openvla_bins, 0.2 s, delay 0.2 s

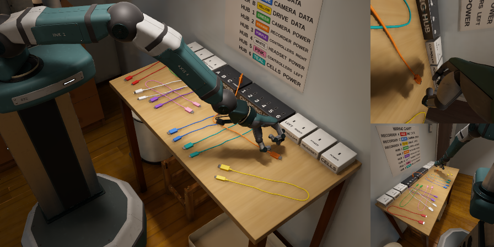R 282 79 1142, 40 91 12, 82 -41 39, 14, tips 17 27 106, 17 67 108, 6 44 75. Base. Camera 897, -5 -73 -68

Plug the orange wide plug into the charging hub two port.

133 136 136 132 128 131 37 128 128 128 128 128 128 128 128 128 128 128 128
